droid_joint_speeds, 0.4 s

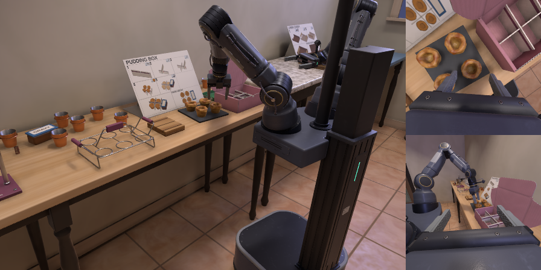R joints 56 19 14 117 49 90 29, 338 -231 247, 19 98 -7, 98 -18 11, 110. L joints 33 32 46 116 -58 41 16, 453 172 99, 24 -16 -96, -53 -85 0, 76. Torso joints 555. Base. Camera -699 1095 598, 73 -53 -44, -58 -82 3

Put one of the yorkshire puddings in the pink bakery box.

[0.00, 0.00, 0.00, 0.00, 0.00, 0.00, 0.00, 0.00, -0.01, 0.04, -0.03, -0.02, -0.04, -0.02, 0.01, 0.31, 0.000, 0.000, 0.000, 0.000]
